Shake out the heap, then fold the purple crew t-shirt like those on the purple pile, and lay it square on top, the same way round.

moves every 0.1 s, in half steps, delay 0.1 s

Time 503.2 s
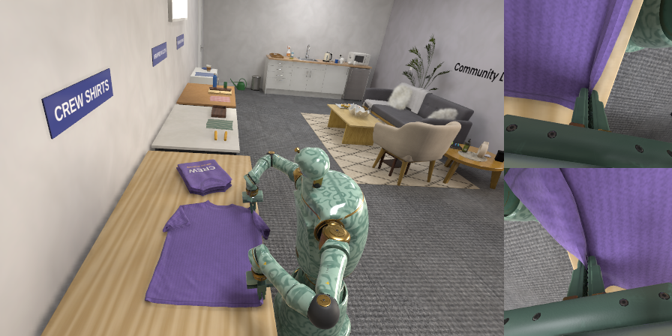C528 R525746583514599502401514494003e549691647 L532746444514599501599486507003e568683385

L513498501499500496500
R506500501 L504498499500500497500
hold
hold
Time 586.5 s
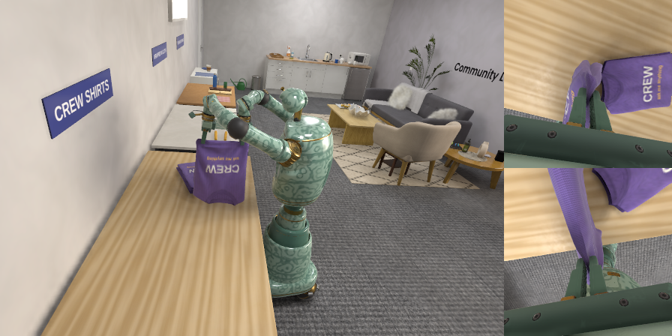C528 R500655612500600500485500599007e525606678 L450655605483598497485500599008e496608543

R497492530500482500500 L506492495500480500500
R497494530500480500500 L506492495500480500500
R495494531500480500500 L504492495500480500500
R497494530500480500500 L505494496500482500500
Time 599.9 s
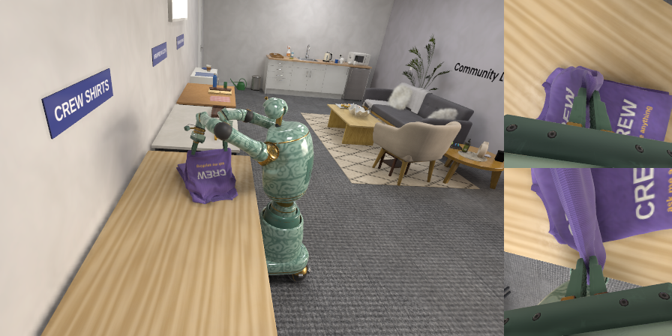C528 R476691665508598484455518588006e507654734 L429691642477592470456517588007e477633594

R503500500e494510499 L503500500e502516499
Re497508500 Le500510500
R502500499e498504501 Le501506502
hold
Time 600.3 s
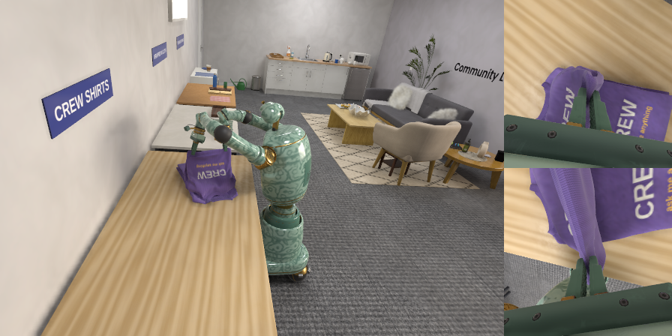C528 R476692665508598484456518588006e506656734 L429691642477592470456517588007e477636594

hold
hold
hold
hold
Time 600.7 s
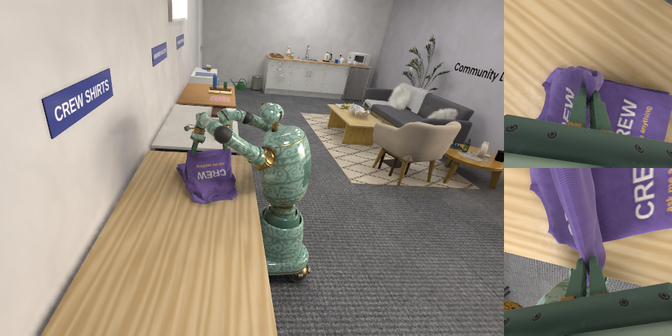C528 R476692665508598484456518588006e506656733 L429691642477592470455518588007e477637594

hold
L500500500
hold
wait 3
R494512516497500500500 L495512514499500498500e485510513
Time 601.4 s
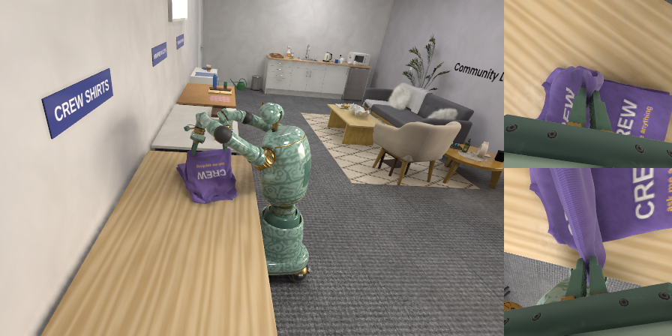C528 R476692665508598484456518588006e506657733 L429691642477592470455518588007e477637594

R487524529496500498500 L487526529498500497500e470522527
R481532538496500498500 L481534538495500496500e464528536
R482532537496500498500 L481532536e467528536
R486530535494500499500 L485530533498500497500e472524537
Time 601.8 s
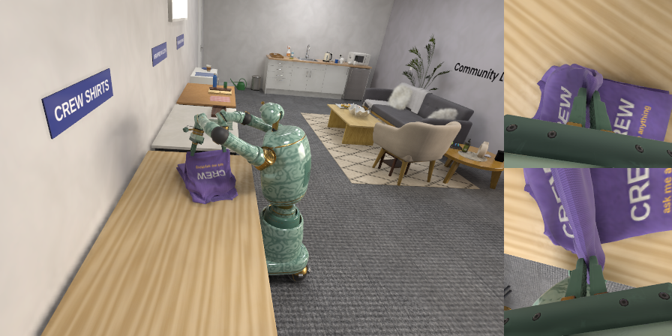C528 R473696670509598482456520588006e505660739 L427696647479592468456520587007e472641599

R484530536494500499500 L485530533498498497500e476520539
R482530537496498498500 L484532536496498498500
R481530536496498498500 L481532536496500498500
R483530534496500498500 L483530534496500498500
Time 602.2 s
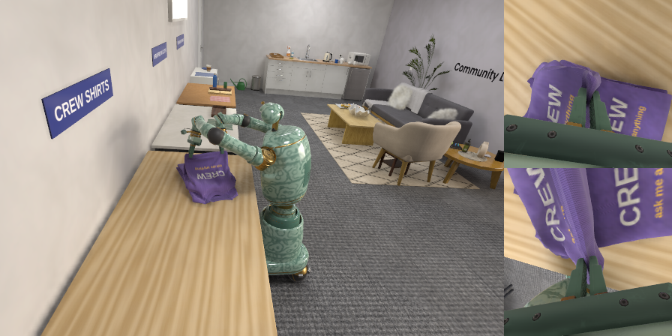C528 R469703678510597479456523587006e504667746 L423703654481592466455523586007e466645608

R484530536496500498500 L483530534498500497500
R484530536496500498500 L484530536498500497500
R483530534496500498500 L483530534496500498500
R483528532496500498500 L485528531
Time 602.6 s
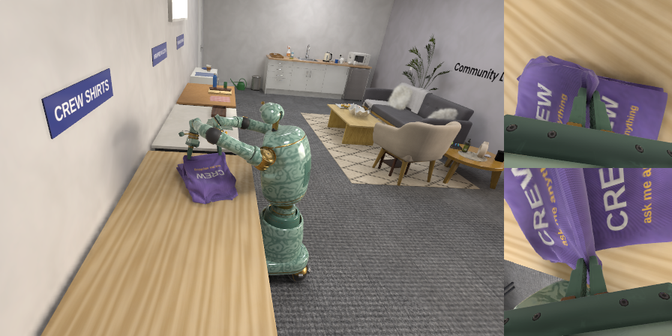C528 R466710685512596476456527586006e504674752 L419710662484592464456527586007e463649618

R485524531 L487526529497500500500
R487522529497500500500 L487524529496502501500
R487524529497500500500 L485524531
R484526529497500500500 L485524531
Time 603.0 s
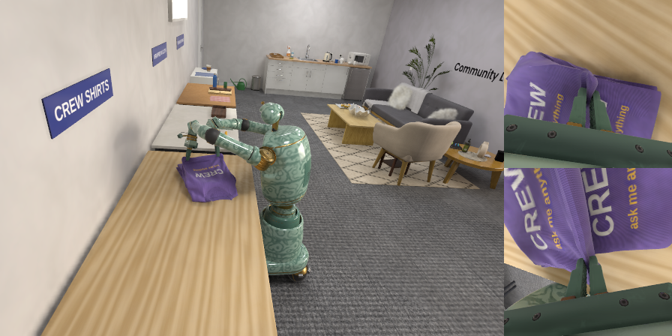C528 R462716692513596474456529585006e504679756 L416716669485591461457529585007e461654628

R484526529497500500500 L485524528496500501500
R485524528497500500500 L485524528
R487524529 L485524531496502501500
R485524531499500498500 L485524531
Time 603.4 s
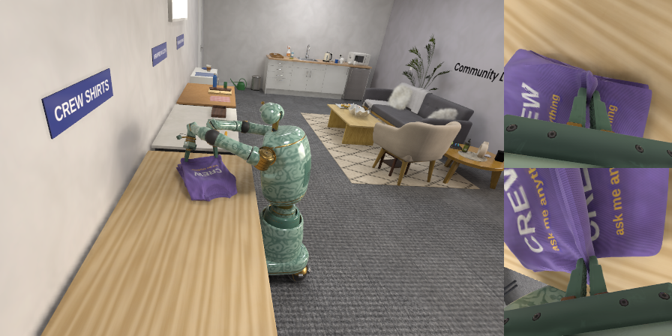C528 R459722698514595472457532584006e505684759 L413722675485590459457532584007e460659637

R484524529496500498500 L487524529497500502500
R485524528 L487524529497500502500
R487522527497500500500 L485522528496502501500
R493514517 L491512519
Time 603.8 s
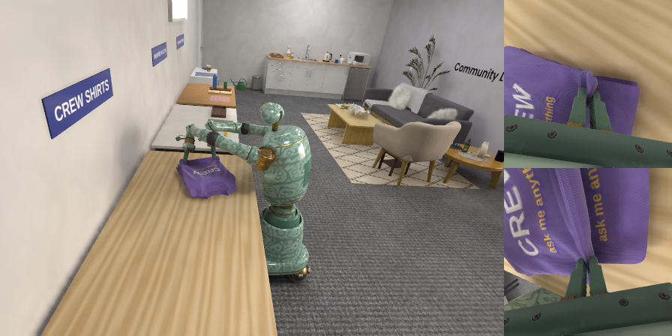C528 R456727705515594470457534584006e506688761 L410727681484589457457533584007e461666647

R497504507
L500498500501500502500
hold
hold
